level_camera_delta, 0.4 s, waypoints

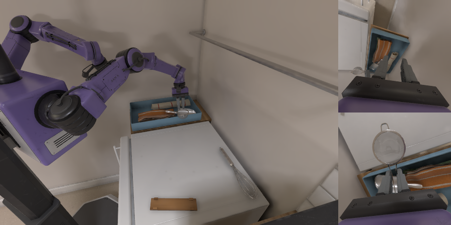R 61 519 813, 7 98 -19, -99 5 -9, 17. L -303 345 789, 20 91 36, -42 -25 87, 36. Base. Camera 644, -1 57 82, 100 2 0

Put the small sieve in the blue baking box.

R499508536505442497497 L500500500 B500500500
